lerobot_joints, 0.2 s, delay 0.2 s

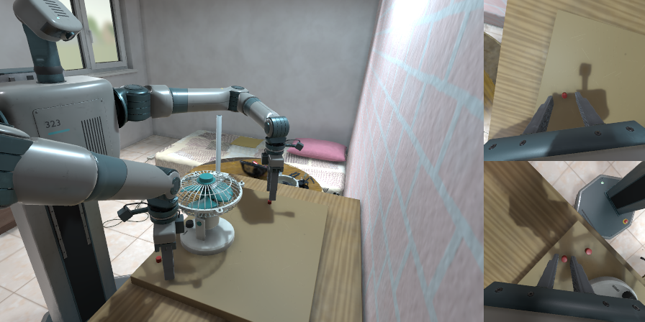R joints 104 13 -120 119 -90 60 57, 460 -14 48, 0 0 -100, -71 70 0, 30. L joints 82 70 -88 109 85 -86 -107, 531 448 77, 0 0 -100, 56 -83 0, 56. Torso joints 674. Base. Camera 889 -386 611, -46 79 -41, 85 52 3
{"right_j1.pos": 104.0, "right_j2.pos": 12.9, "right_j3.pos": -119.8, "right_j4.pos": 118.7, "right_j5.pos": -90.3, "right_j6.pos": 60.5, "right_j7.pos": 56.7, "right_grip.pos": 23, "left_j1.pos": 82.0, "left_j2.pos": 70.1, "left_j3.pos": -87.8, "left_j4.pos": 109.0, "left_j5.pos": 85.3, "left_j6.pos": -85.7, "left_j7.pos": -107.0, "left_grip.pos": 44, "t1.pos": 673.7, "forward.pos": 0.0, "left.pos": 0.0, "turn_left.pos": 0.0}

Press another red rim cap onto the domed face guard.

{"right_j1.pos": 103.8, "right_j2.pos": 12.8, "right_j3.pos": -120.1, "right_j4.pos": 118.6, "right_j5.pos": -90.7, "right_j6.pos": 60.2, "right_j7.pos": 56.9, "right_grip.pos": 23, "left_j1.pos": 82.0, "left_j2.pos": 70.2, "left_j3.pos": -87.8, "left_j4.pos": 109.0, "left_j5.pos": 85.3, "left_j6.pos": -85.8, "left_j7.pos": -107.0, "left_grip.pos": 44, "t1.pos": 673.3, "forward.pos": -0.1, "left.pos": -0.1, "turn_left.pos": 0.0}
